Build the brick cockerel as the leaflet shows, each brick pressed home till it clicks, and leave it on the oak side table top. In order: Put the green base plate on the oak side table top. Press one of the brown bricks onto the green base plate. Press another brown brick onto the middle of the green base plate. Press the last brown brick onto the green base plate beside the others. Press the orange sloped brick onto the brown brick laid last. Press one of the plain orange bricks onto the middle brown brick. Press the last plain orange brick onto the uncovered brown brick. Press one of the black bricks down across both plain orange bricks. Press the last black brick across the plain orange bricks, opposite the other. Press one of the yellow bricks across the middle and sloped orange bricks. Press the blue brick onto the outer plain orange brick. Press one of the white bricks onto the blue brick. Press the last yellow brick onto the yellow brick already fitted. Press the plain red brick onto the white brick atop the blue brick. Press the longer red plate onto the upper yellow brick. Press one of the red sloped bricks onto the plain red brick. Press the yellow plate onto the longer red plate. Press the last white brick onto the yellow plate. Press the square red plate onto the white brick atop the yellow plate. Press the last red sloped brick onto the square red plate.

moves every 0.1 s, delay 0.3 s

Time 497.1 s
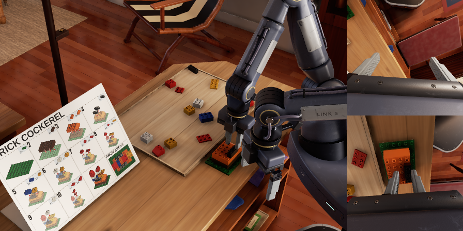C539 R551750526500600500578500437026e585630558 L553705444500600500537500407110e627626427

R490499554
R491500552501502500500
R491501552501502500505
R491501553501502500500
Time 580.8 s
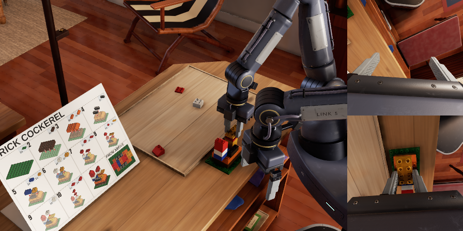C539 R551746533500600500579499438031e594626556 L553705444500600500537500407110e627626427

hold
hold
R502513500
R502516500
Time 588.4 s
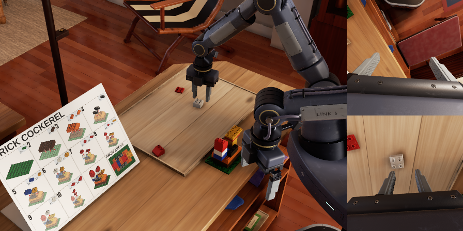C539 R529756595501600499589499455043e576639567 L553706444500600500537500407110e627626427

hold
hold
hold
hold
R501505499
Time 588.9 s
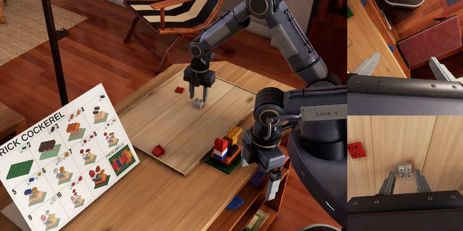C539 R527760599500600499590499456043e572643571 L553706444500600500537500407110e627626426

R501510499
R501513499501500500500
R501512499
R501507499
hold
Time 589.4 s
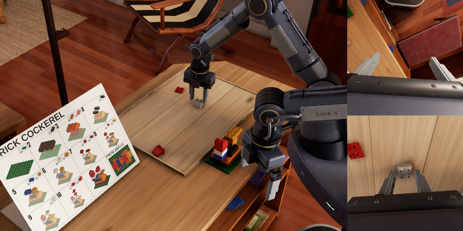C539 R527762599500600499590499456043e571644571 L553706444500600500537500407110e627626427

hold
R501499500500499501460
R501499500500499500460
R502499500500500500460
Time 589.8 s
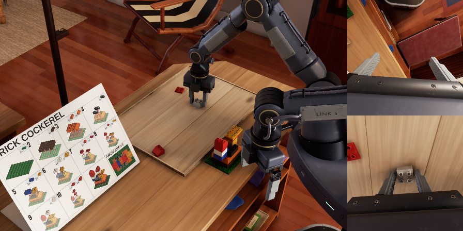C539 R527766599500600500590500456043e569646571 L553706444500600500537500407110e627626427

R501499499500500500461
hold
hold
hold
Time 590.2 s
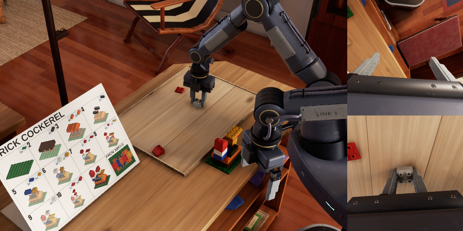C539 R527766599500600500590500457031e569646571 L553706444500600500537500407110e627626426

R501496500
R502491498
R505482488500502500500
R509476476500503500500
R513474466500503500500
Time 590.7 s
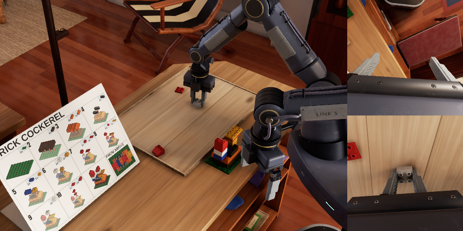C539 R527765599500600500590500457031e569646571 L553706444500600500537500407110e627626426

R515476460500503500500
R516478457500504500500
R516480456500504500500
R516480455500504500500
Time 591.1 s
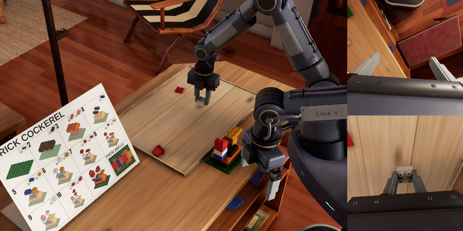C539 R531755588500600500588500453031e576638566 L553706444500600500537500407110e627626426

R516480454499504499500
R516481455499504499500
R517483454500504500500
R517484454500504500500
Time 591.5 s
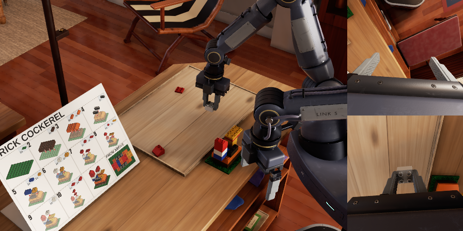C539 R536748572499600501586501449031e587630560 L553706444501600500537500407110e626626427

R517485453500504500500
R517488454499504500500
R516492455499503500500
R513502464499503499500
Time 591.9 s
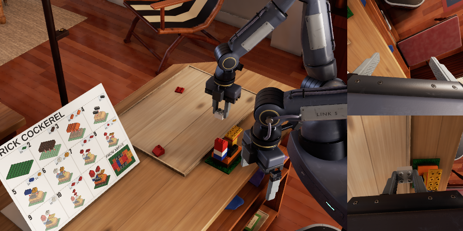C539 R544740550500600501582501443031e597625559 L553706444500600500537500407110e626626427

R510510476500502499500
R505509488
hold
hold
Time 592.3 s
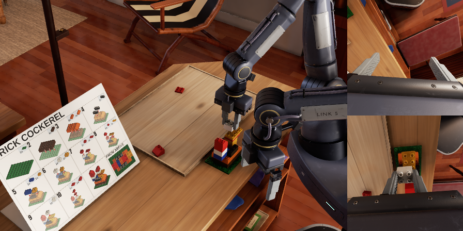C539 R549739533500600500579500439031e600624558 L553706444500600500537500407110e626626427

R501499500
hold
R501501500
R501503501
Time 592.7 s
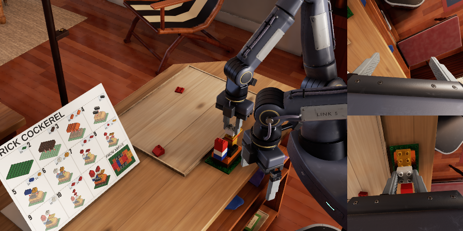C539 R550740531500600500579500439031e597625556 L553706444500600500537500407110e627626427

R502505501
R502505500
R501506500
R501507500
R501510500
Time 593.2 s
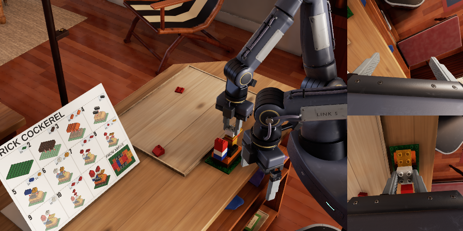C539 R550742531500600500579500439031e596625556 L553706444500600500537500407110e627626427

R501510500
R501510500
hold
hold
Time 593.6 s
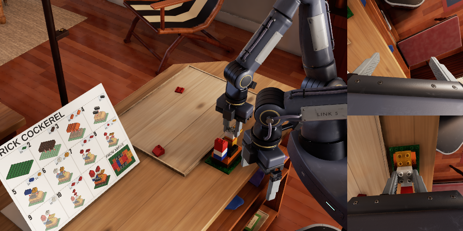C539 R550744531501600500579500439031e594625555 L553705444500600500537500407110e626626427

hold
R501504500
R501500500500501500512
R501499500
hold
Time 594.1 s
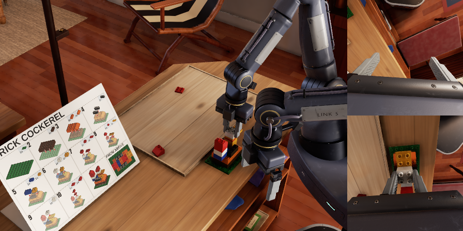C539 R550744531500600500579500439031e594625555 L553706444500600500537500407110e626626427

hold
hold
hold
R501497500
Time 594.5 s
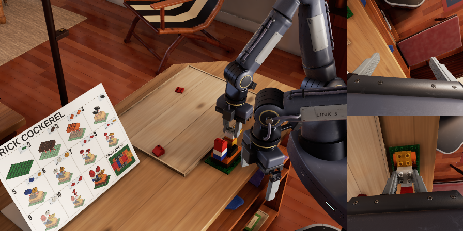C539 R550744531500600500579500438031e595625555 L553706444500600500537500407110e626626427

R501489500
R500480502500499500500
R495478513500498500500
R489482526500498500500
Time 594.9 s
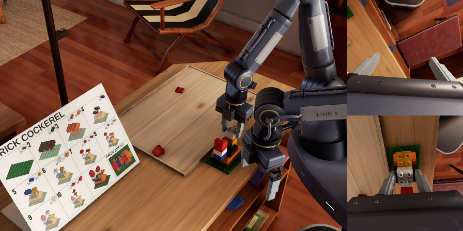C539 R550744531500600500579500438043e595625555 L553706444500600500537500407110e627626427

R484491538500497500500
R481500545500496500500
R480506547500496500500
R480508548501496500500
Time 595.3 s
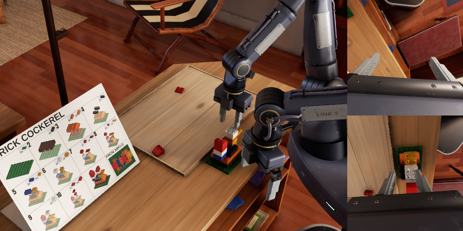C539 R548736537500600500580500440043e601624559 L553705444500600500537500407110e627626427

R480509547501496501500
R479509548500495501500
R480510547500495501500e471510500
R480511547501496500500
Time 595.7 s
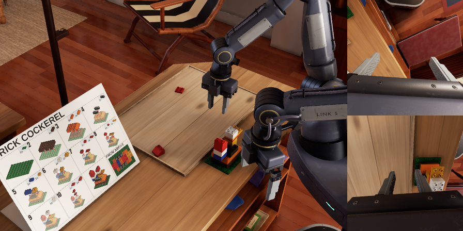C539 R539737556501600500583499445043e597626559 L553706444500600500537500407110e627626427

R480512547501496500500
R480513547500496501500
R480513547500496501500
R480512546501496501500
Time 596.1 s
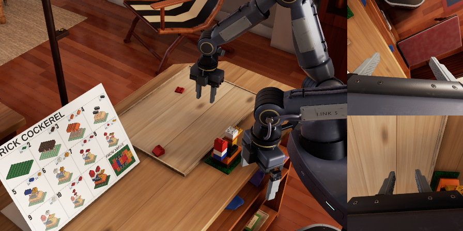C539 R530742577501600500587499450043e585630559 L553705444500600500537500407110e626626427

R480512545501495501500
R481514545500496501500
R481515545500496500500
R481517544500496500500
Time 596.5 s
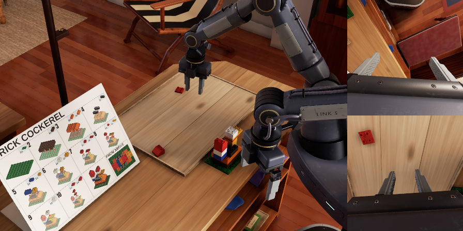C539 R521748597500600500590500456043e573639565 L553706444500600500537500407110e627626427

R485518535500497501500
R490516525501498501500
R495508512
R499502504
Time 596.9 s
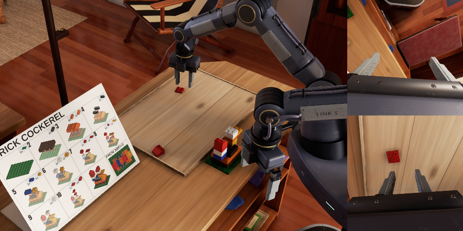C539 R513755616501600499592499462043e564653575 L553706444500600500537500407110e627626426

R501499500
hold
R501500499
R501506499
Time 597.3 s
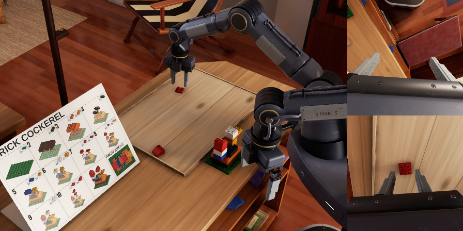C539 R510759623500600500593500463043e561661579 L553706444500600500537500407110e627626426

R501514499
R501518499
R501516499
R501508499
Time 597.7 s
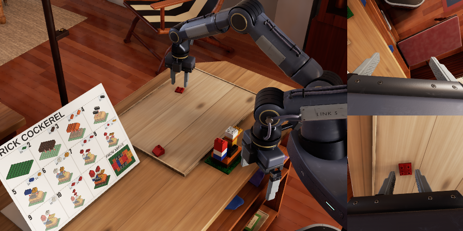C539 R510760623500600500593500463043e561661579 L553706444500600500537500407110e627626426

hold
R501499500
R501499500500499500460
R501499500500499500460
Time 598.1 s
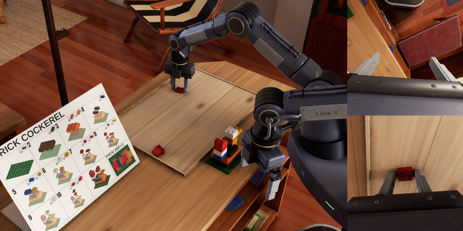C539 R510767623500600500593500463043e559665580 L553706444500600500537500407110e627626426

R501499499500500500460
hold
R501499500500500501460
hold
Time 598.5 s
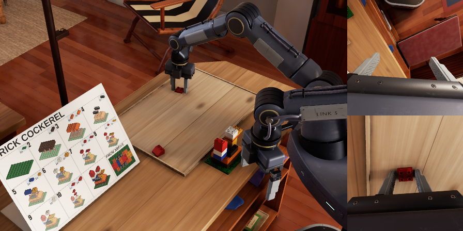C539 R510767623500600500593500464043e559665580 L553706444500600500537500407110e627626426

R502498500
R502495499
R502490497
R507483486500502500500
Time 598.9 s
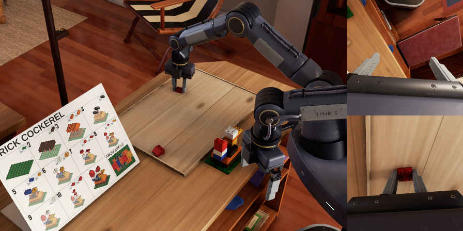C539 R510767623499600500593501464031e559665580 L553706444500600500537500407110e627626426

R513477474500503500500
R517474463500503500500
R520476457500504499500e516465475
R522479454500504499500e518466474
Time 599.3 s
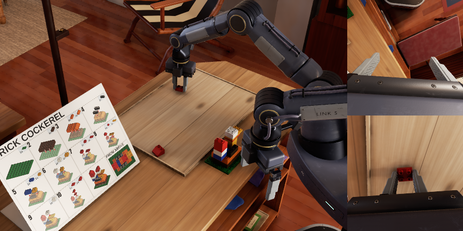C539 R511764621499600500593501463031e561661579 L553706444500600500537500407110e627626426

R522481454499504499500e521469477
R522481453499504500500
R522481453500504500500
R522482453500504500500
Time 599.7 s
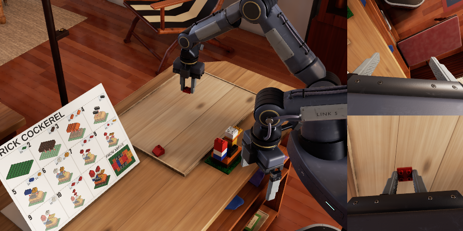C539 R518754604500600501591501458031e568645569 L553706444501600500537500407110e627626426

R522483454499504499500
R522483452499504499500
R522483452500504499500
R522484453500504500500
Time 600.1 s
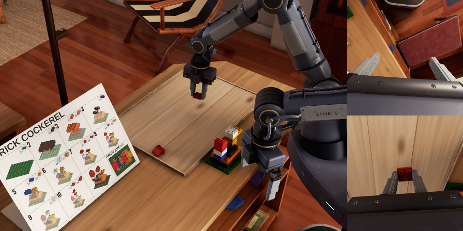C539 R527747584499600500588501452031e579633561 L553706444500600500537500407110e626626427

R522484453500504500500
R523485452500505500500
R523487452499505499500
R523490451499504499500
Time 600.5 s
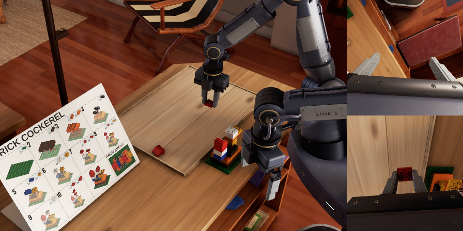C539 R536740564500600500585501447031e592627558 L553706444501600500537500407110e626626427

R522494453500504500500
R518502461500503500500
R513508473499503500500
R508508485
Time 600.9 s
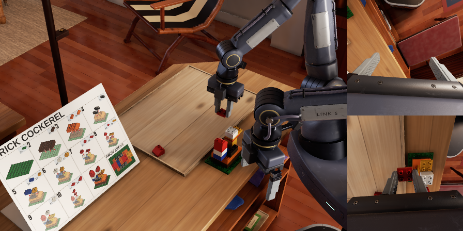C539 R545735544500600500581500442031e602624559 L553706444500600500537500407110e626626427

hold
hold
hold
R500502500
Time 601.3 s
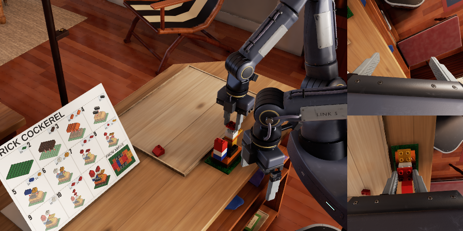C539 R550737531500600500579500439031e601624558 L553706444500600500537500407110e626626427

R499504499
R500505499500501500500
R501505500
R501507501
